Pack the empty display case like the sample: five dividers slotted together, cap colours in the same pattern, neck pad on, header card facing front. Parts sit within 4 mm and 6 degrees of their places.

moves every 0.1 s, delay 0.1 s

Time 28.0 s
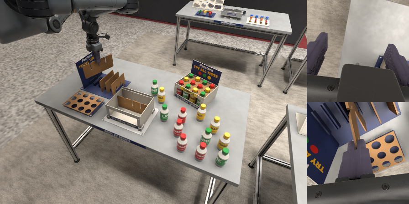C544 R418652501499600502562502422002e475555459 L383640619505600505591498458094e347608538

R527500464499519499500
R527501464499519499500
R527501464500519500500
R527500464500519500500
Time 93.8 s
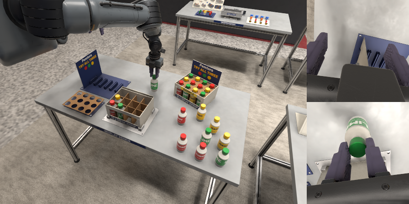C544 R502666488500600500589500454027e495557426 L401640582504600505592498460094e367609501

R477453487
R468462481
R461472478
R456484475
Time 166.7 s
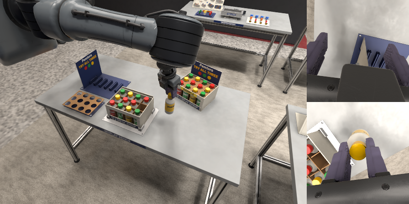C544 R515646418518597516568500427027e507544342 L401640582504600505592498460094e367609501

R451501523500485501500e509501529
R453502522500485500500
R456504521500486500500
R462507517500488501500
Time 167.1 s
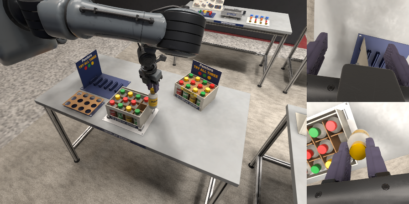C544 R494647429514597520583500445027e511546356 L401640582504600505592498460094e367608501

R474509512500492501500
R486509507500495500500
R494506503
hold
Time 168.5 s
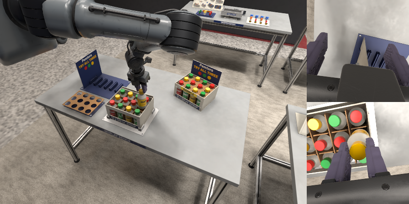C544 R484656434511597522589500454027e512551364 L401640582504600505592498460094e367609501

R500528501
R500536500
R500539499
R500533499
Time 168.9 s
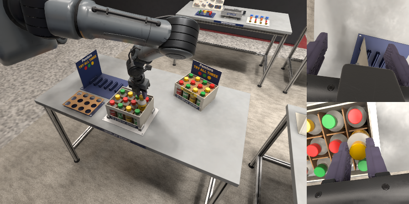C544 R484670434511597522589500454027e512558368 L401640582504600505592498460094e367609501

R500524500
R500514500
R500507500
hold
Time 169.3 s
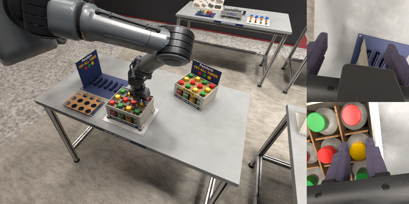C544 R484679434511597522589500454027e511563370 L401640582504600505592498460094e367609501

hold
hold
R500500500500500500523
hold
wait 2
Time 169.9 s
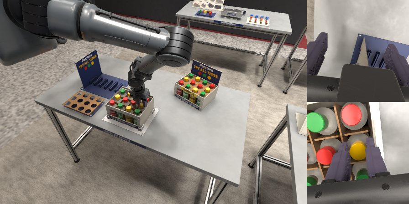C544 R484680434511597522589500454034e511563370 L401640582504600505592498460094e367609501

hold
hold
R500496500
R500488500
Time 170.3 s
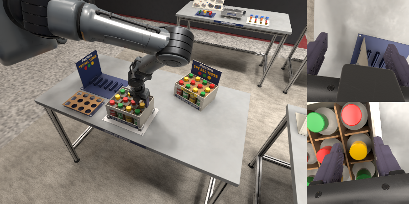C544 R484679434511597522589500454050e511562370 L401640582504600505592498460094e367609501

R500487500e502491499
R500493500
R500499500
hold
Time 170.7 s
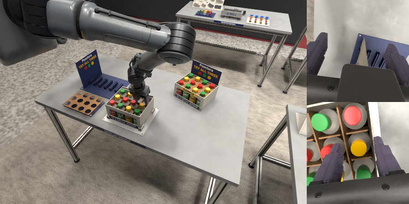C544 R484675434511597522589500454050e511560369 L401640582504600505592498460094e367608501

hold
B499504503
B497516511
B494531522
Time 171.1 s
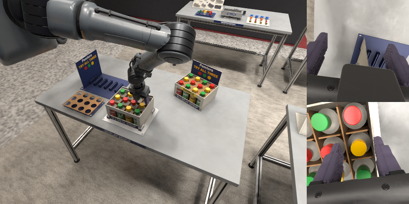C544 R484675435511597522589500455050e510560373 L400640582505600505592498461094e364609502

B491543532
B489551537
B489552538
B490547534
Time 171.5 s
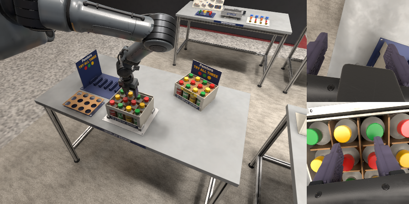C544 R462675456509597523593500464050e494560398 L364640594504600506595498470094e335609511

B492537527
B495523517
hold
hold
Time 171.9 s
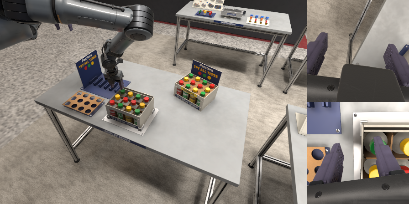C544 R445676469507597524596501471050e484560410 L337640600503600506597498477094e319608514

R492499500498501500500 L503501499 B500500500
R475500504497502501500
R458501509495504502500
R452500508493505502500
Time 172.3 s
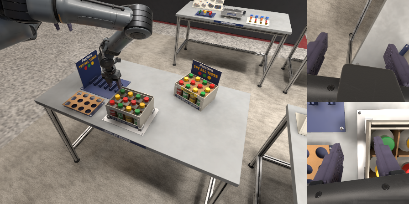C544 R439676470506598520595500468050e482563420 L338640600503600506597498477094e319608514

R448500509493505502500
R445502508493506502500e470517552
R446507508493506502500
R449514508493505503500
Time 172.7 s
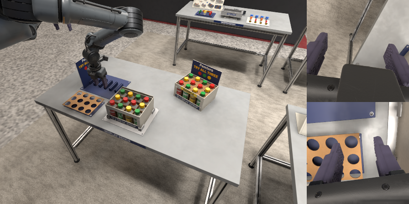C544 R416676475504599510592500460050e470572442 L338640600503600506597498477094e319609514

R456526507494504503500
R464536505495504502500
R475542503497503501500
R486542503498501501500
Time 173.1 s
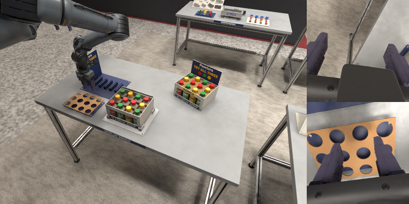C544 R398689479500600501589500454050e455584451 L338640600503600506597498477094e319609514

R495533501
R499520500
R501509500
hold
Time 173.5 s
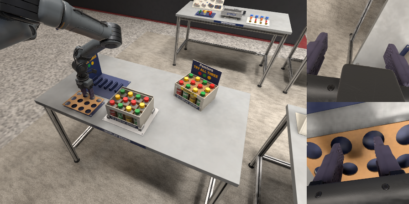C544 R395702479500600500589500454050e451590451 L338640600503600506597498477094e319609514

hold
R500500500
hold
R499502500
R499504501
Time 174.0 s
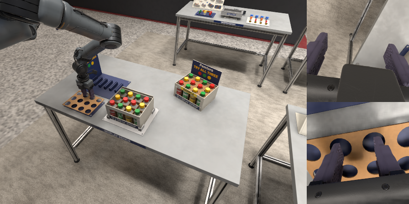C544 R395702479500600500589500454050e451590451 L338640600503600506597498477094e319609514

R499506501
R500506500
hold
R500501500
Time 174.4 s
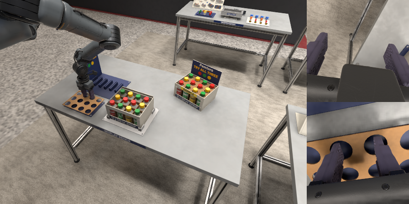C544 R395704479500600500589500454050e450591451 L338640600503600506597498477094e319609514

R500501500
hold
hold
hold
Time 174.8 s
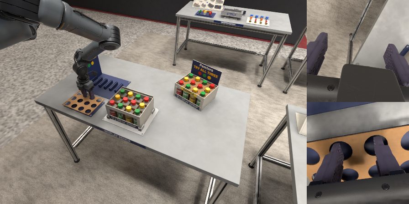C544 R395705479500600500589500454050e449591451 L338640600503600506597498477094e319609514

hold
hold
R501500500
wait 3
R500500499500500500460
R500500499500500500460
R500500500500500500460
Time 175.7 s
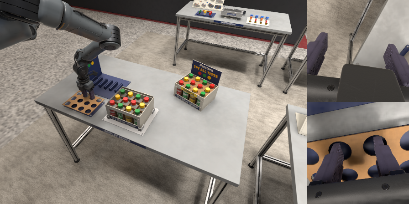C544 R395705479500600500589500454050e450591451 L338640600503600506597498477094e319609514

hold
R500500500500500500463
Re499497503
hold
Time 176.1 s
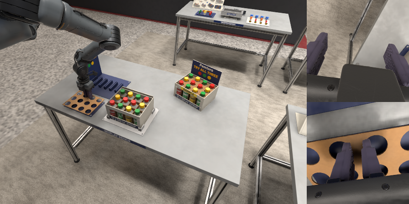C544 R395705479500600500589500454017e450590452 L338640600503600506597498477094e319608514

hold
R500494500
R500485500
R501472501
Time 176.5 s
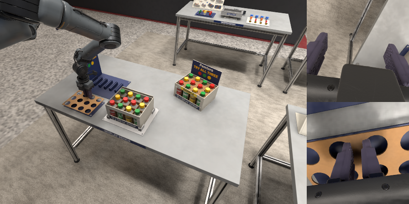C544 R395701479500600500589500454017e451589452 L338640600503600506597498477094e319608514

R502460500
R507453498500500500500
R513452496501500499500
R521455494
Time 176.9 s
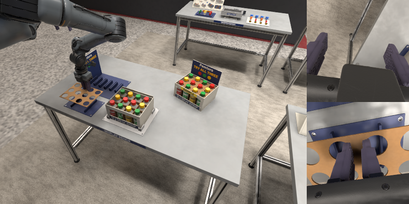C544 R398682478500600502589501454017e459579451 L338640600503600506597498477094e319608514

R529460491501500499500
R537468489502500499500
R543477487503500498500e533474469
R547485486503501498500e532477462
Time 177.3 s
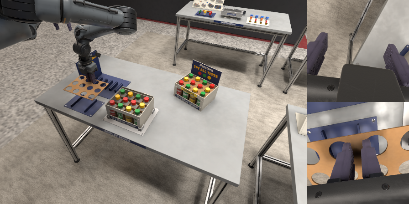C544 R414667473502600505589500454017e473568440 L338640600503600506597498477094e319608514

R548493485503501498500e530483454
R549497485504500498500e526484449
R549499485504500498500
R550500485504500499500
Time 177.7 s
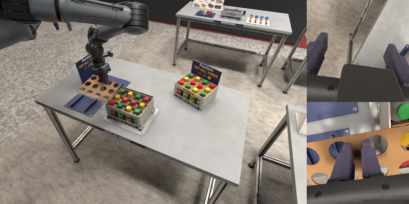C544 R435665466505599510589500454017e483560418 L338640600504600506597498477094e319608514

R550501485504500499500
R550501486504500498500
R549502486504500498500
R546504487503500498500
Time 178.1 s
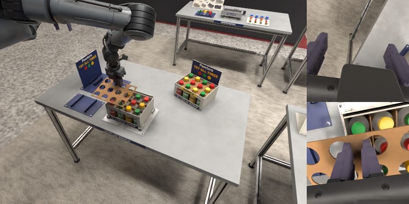C544 R457666458508598516589501454017e486555395 L338640600503600506597498477094e319608514

R542506488503500498500
R532508491503500499500
R520510493
R510508497
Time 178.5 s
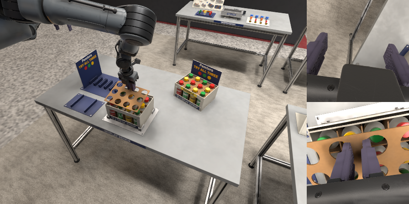C544 R471669453509598519589501454017e484554384 L338640600503600506597498477094e319608514

R504504500
R500501500500500499500
hold
hold
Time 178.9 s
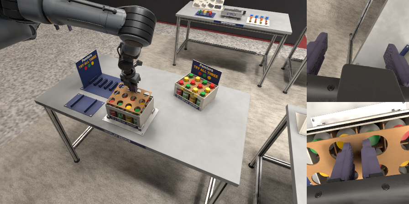C544 R472670453510598519589500454017e484554384 L338640600503600506597498477094e319608514

R499501500
R499502500
R499504500e501499506
R500506500e501499508
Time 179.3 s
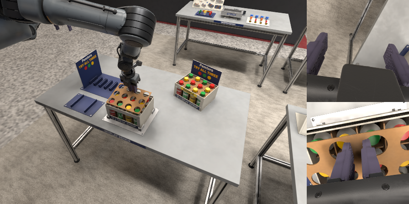C544 R471671453510598519589500454017e485554386 L338640600503600506597498477094e319609514

R501506502e500503505
R501507501
R500507500
R500506500
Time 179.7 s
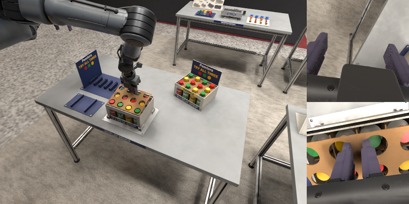C544 R471674453510598519589500454017e485555387 L338640600503600506597498477094e319609514

R500506501
R500506500
R500505499
R500503499
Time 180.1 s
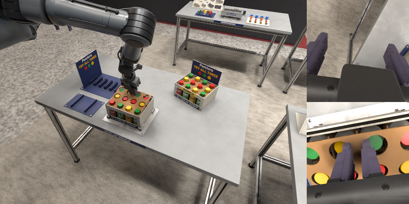C544 R472677454510598519589500454017e485556389 L338640600503600506597498477094e319609514

hold
hold
R500500500500500500525
hold
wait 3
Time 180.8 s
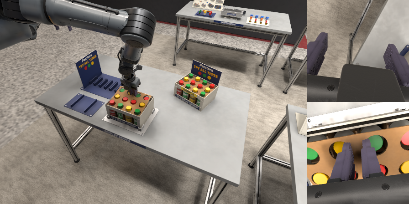C544 R471677453510598519589500454018e485557389 L338640600503600506597498477094e319609514

hold
hold
hold
R500498500
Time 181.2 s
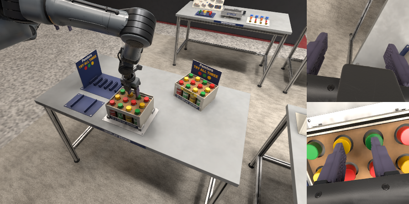C544 R471677453510598519589500454042e485557389 L338640600503600506597498477094e319609514

R499489501
R498477502
R493464506499500500500
R487456512
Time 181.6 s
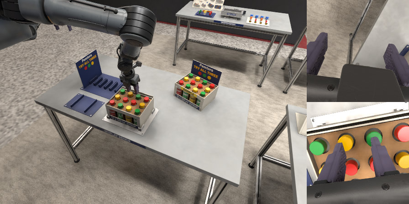C544 R470668455510598519589500454042e485553386 L338640600503600506597498477094e319609514

R478459520498500500500
R470466526497500501500e505492534
R464476532497500501500e503494551
R461484535497500501500
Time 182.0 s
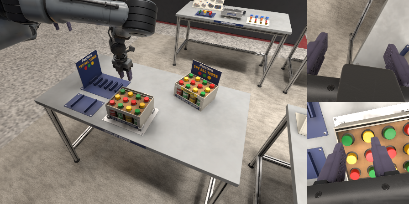C544 R459652466509598516589499454042e487550398 L338640600503600506597498477094e319609514

R458492536497500501500
R458497536497500501500
R458500536497500502500
R458500536497500502500e477502560
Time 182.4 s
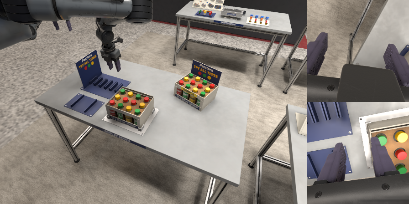C544 R441650483507599512589499454042e483552426 L338640600503600506597498477094e319609514

R458500535496500501500e473502558
R459500536497500501500e470504552
R459500536497500501500
R459500536497500501500e464498546
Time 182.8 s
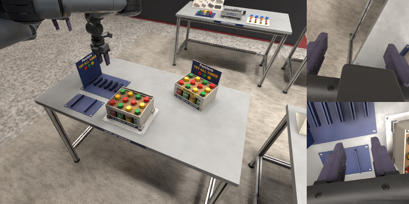C544 R423650499505600507589499454042e470553450 L338640600503600506597498477094e319608514

R459500536497500501500e460494544
R459500536498500501500e458497539
R459501535498500501500e456503534
R460502534497500501500e454505530
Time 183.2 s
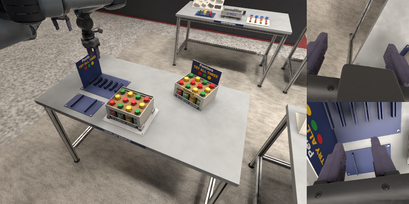C544 R406651516504600503589498454042e452553468 L338640600503600506597498477094e319608514

R462504533497500501500e454505525
R466507529498500501500e456507520
R477510519e468508512
R487510511e481506506
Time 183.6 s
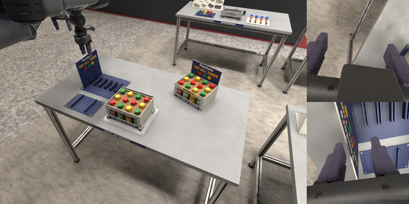C544 R392654528502600499589498454042e434555478 L338640600503600506597498477094e319608514

R495506505
R499502502
R501500501500500501500
hold
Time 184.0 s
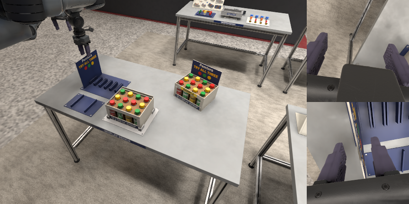C544 R391655530502600499589498454042e432556479 L338640600503600506597498477094e319609514

hold
R499512499500500500460
R499522499500500500460
R499516499500500500460
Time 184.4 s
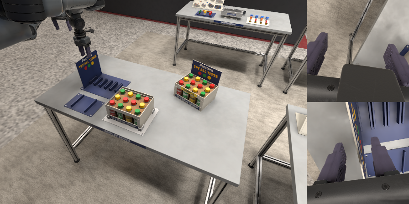C544 R391660530501600499589498454042e431559479 L338640600503600506597498477094e319609514

R501505500
hold
R500500500500500500471
hold
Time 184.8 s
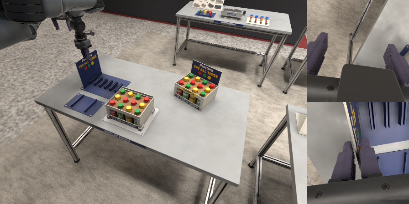C544 R391661530501600499589498454003e431560479 L338640600503600506597498477094e319609514

hold
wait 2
R500498500
R500495500
R500486500
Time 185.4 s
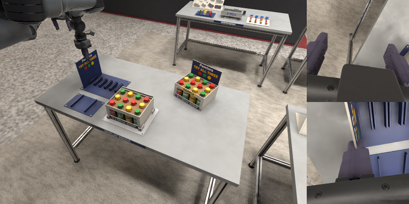C544 R391661530502600499589498454002e431559479 L338640600503600506597498477094e319609514

R501476500
R503462498500501500500
R507452496500503500500e516460499
R513450491500507500500e519448497
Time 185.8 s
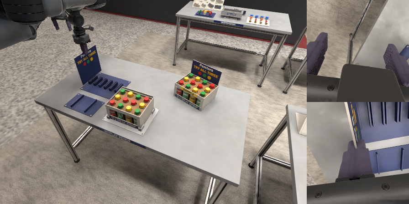C544 R391648529501600500588499452002e436549478 L338640600503600506597498477094e319608514

R520453485500511500500e524448490
R528461479500514500500e530454483
R534471474499517500500e533466478
R535480473499519500500
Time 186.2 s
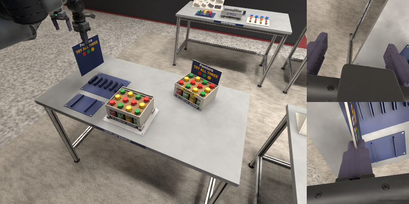C544 R401629521502600501578499438002e449529471 L338640600503600506597498477094e319608514

R536488473500519500500e534485473
R536494473500519500500e531485472
R536498474500519500500e529491472
R536500474500519500500
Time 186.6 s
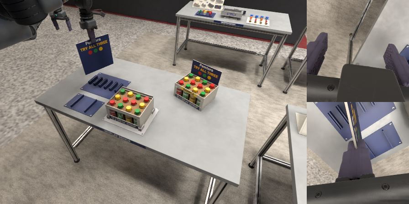C544 R417624509502600500557499418002e463524458 L338640600503600506597498477094e319609514

R536500473500519500500
R536500473500518500500
R536500473500518499500
R536500474500519499500
